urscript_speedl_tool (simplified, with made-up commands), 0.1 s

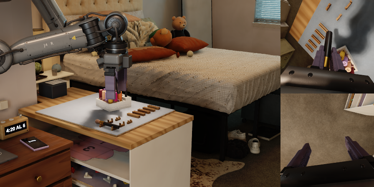R -72 342 1271, 0 100 0, 28 0 96, 94. L -118 476 1992, 37 92 -11, -91 39 12, 20. Base. Camera 1460, 0 27 96, 100 0 0

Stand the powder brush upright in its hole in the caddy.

right: speedl(in_tool([0.000, 0.000, 0.000, 0.00, 0.00, 0.00]), a=5)
right: rq_move(0)
left: speedl(in_tool([-0.174, -0.004, -0.120, -0.19, -0.58, 1.14]), a=5)
left: rq_move(225)
set_base([0.000, 0.000, 0.00])
